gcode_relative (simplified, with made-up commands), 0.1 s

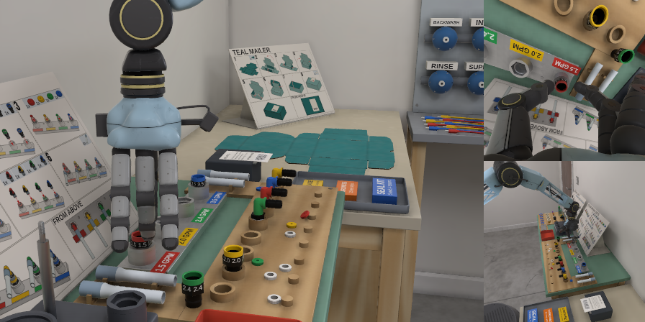R 865 -77 74, 1 5 -100, 2 100 5, 36, tips 0 -31 176, 30 122 159, 0 29 178, -30 122 159. Camera 844 692 375, -14 -95 -28, -99 15 0

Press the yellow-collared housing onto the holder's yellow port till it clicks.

G91 G1 X-20.1 Y9.1 Z0.7 A0.0 B0.0 C1.8 S36.6
